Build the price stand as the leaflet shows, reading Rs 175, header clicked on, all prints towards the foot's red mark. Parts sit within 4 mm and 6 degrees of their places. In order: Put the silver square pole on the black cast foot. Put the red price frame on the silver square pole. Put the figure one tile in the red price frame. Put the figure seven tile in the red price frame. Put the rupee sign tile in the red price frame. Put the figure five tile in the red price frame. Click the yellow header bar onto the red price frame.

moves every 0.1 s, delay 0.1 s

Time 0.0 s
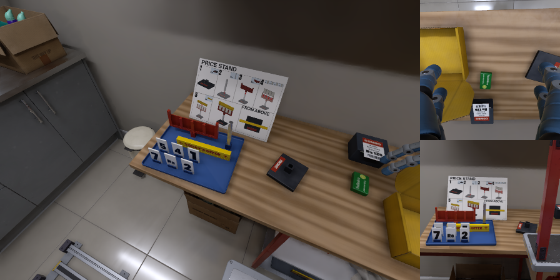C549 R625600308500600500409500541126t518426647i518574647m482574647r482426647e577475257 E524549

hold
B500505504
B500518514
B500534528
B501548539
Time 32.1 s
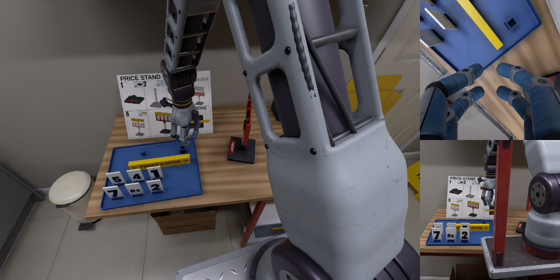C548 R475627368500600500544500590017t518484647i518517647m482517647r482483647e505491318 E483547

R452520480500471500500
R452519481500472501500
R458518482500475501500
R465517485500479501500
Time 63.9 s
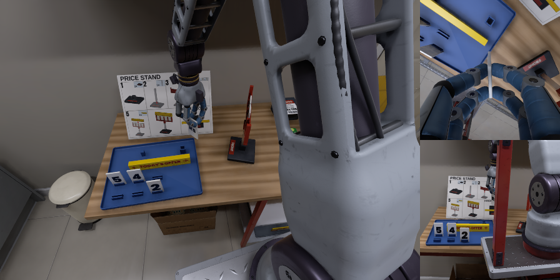C548 R486610377500600501573499569000t518493646i518507646m482508646r482493646e513485313 E483547

R542477530500521499500
R542478530500521499500
R543478530500521499500
R543478530500521499500
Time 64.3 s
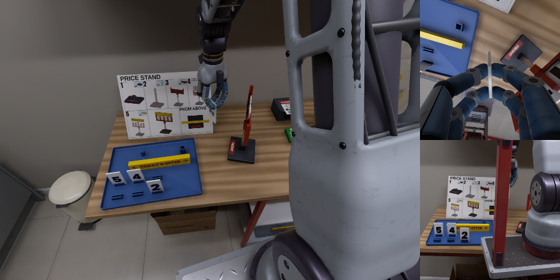C548 R504601390501600500590499544000t518493646i518507646m482508646r482493646e522484315 E483547

R543478530501521500500
R542478530501521500500
R542478530500521499500
R542478530500521499500
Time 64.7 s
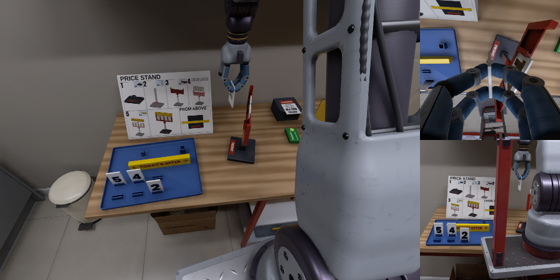C548 R521591402501600500599499514000t518493646i518507646m482507646r482493646e530485319 E483547

R539480528500520499500
R535482524500517499500
R526491518500513499500
R517502511500508500500
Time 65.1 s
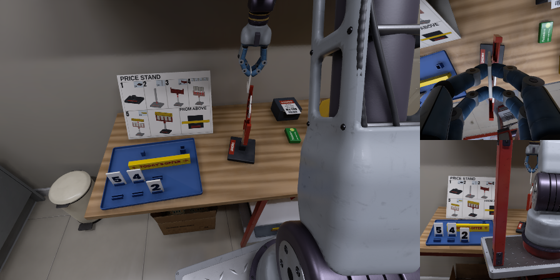C548 R537584413502600499599498488000t518493646i518507646m482508646r482493646e537489324 E483547

R508507506500504500500
hold
hold
hold
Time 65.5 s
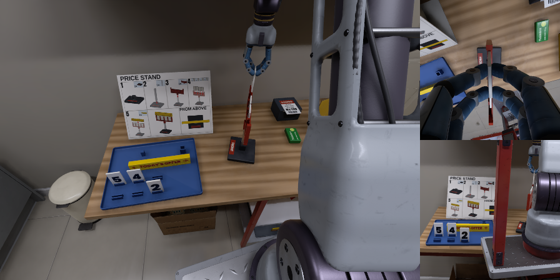C548 R540585415502600499598498482000t518493646i518507646m482507646r482493646e539491327 E483547

R500501499501501500500
R500502498
R500503497501501499500
R499505498
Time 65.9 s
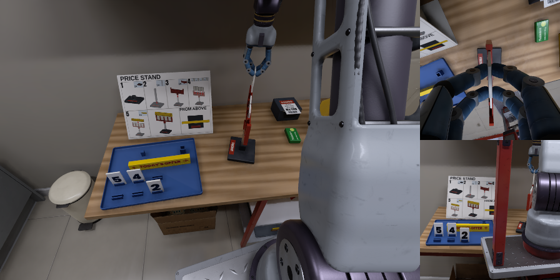C548 R540586414502600500598498481000t518493646i518507646m482508646r482493646e539490326 E483547

R499506499
R500507500
R500506501
R500506501
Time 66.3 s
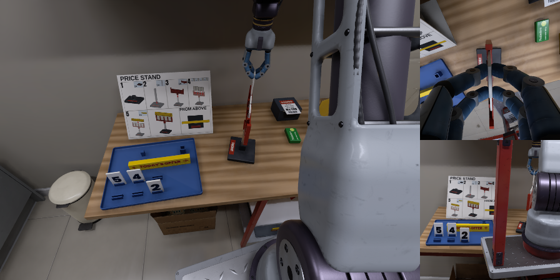C548 R540588414503600500598498481000t518493646i518507646m482508646r482493646e539491326 E483547

R500506501
R500506501
R501505501
R501505501
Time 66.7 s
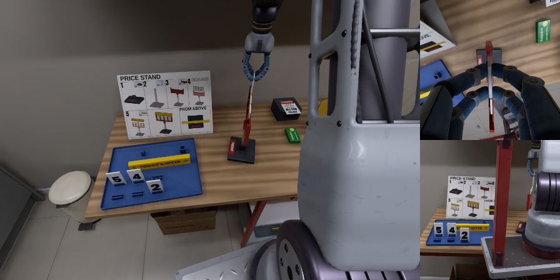C548 R540591415502600500598498481000t518493646i518507646m482507646r482493646e539491328 E483547

R500505500
R500505500
R500505500
R500505500
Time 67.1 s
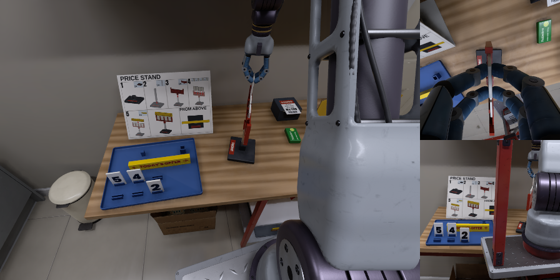C548 R540593415502600501598498481000t518493646i518507646m482508646r482493646e539492328 E483547

R500506500
R500505500
R500504500
hold
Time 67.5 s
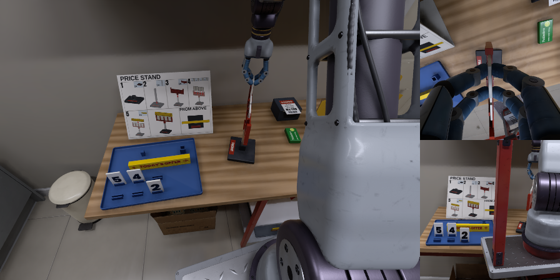C548 R540595415502600500598498481000t518493646i518507646m482507646r482493646e539493329 E483547

hold
hold
R500508500
R500517500
R500523501t500525485i500462472
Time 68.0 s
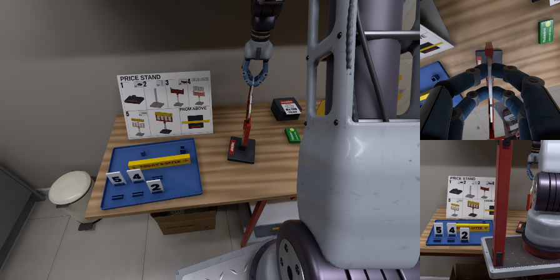C548 R540597415502600501598498481000t518493646i518507646m482507646r482493646e539493330 E483547

R500522500
R500519500
R500515500
R500511500
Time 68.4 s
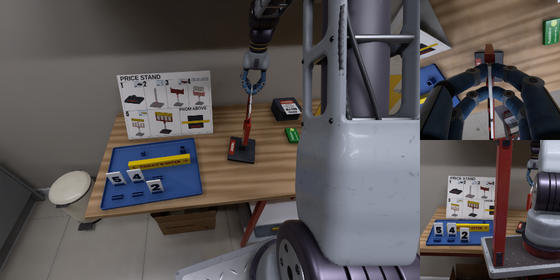C548 R540606415502600500598498481000t518493646i518507646m482507646r482493646e539496333 E483547

R500508500
R500504500
hold
hold
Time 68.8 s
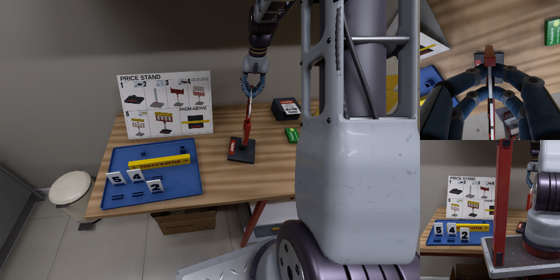C548 R540609415502600501598498481000t518493646i518507646m482507646r482493646e539497334 E483547

hold
Rt500513493i500478488m500479489r500520489
Rt500501500i500499500m500499500r500501500
Rt500499500i500501500m500501500r500499500
hold
Rt500500499i500500499m500500499r500500499
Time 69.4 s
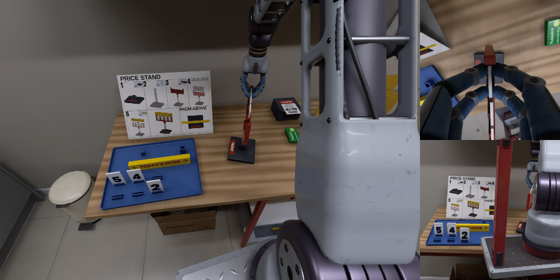C548 R540609415502600501598498481003t518491647i518509647m482510647r482491647e539497334 E483547

Rt500500499i500500499m500500499
Rt500496499i500504499m500504499r500496499
Rt500492500i500508500m500507500r500492500
hold
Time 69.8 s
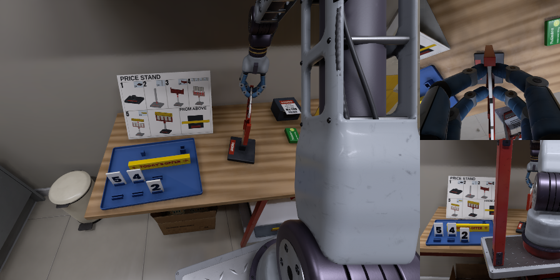C548 R540608415502600501598498481007t518488645i518511646m482512646r482489646e539497334 E483547

Rt500497501i500504501r500496501
R500495500i500501500m500501500
R500485500
R496476498500499501500
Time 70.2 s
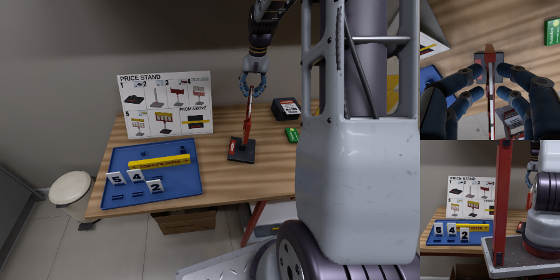C548 R540607415502600500598498481018t518483646i518517647m482517646r482483647e539497334 E483547

R490472495500496501500
R477480489500491500500
R463497482500485500500
R454512477499481500500
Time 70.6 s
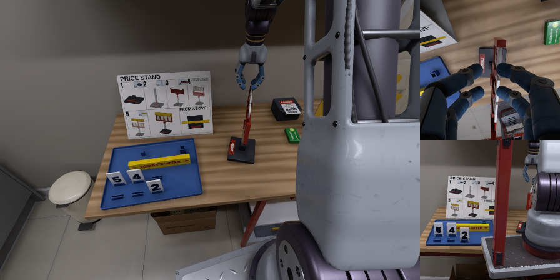C548 R534598412502600501599498490017t518483646i518517647m482517646r482483647e537492329 E483547

R452516476499479500500
R451516475500479500500
R451516475500479501500
R451516475500480501500
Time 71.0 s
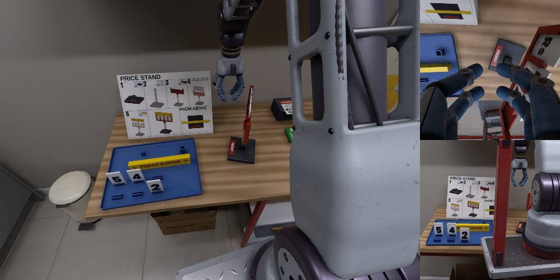C548 R514605402502600501598498519017t518483646i518517647m482517646r482483647e528490325 E483547

R451516476500480501500
R450515475500480500500
R451516476499479500500
R451516476499479501500
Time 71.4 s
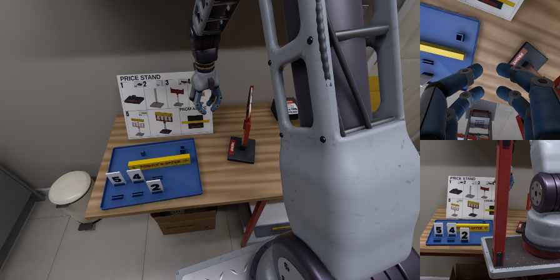C548 R493611392502600501588498547017t518483646i518517647m482517646r482483647e518490322 E483547

R451516476499480501500
R451516475500480501500
R451516475500480501500
R451516476500479501500
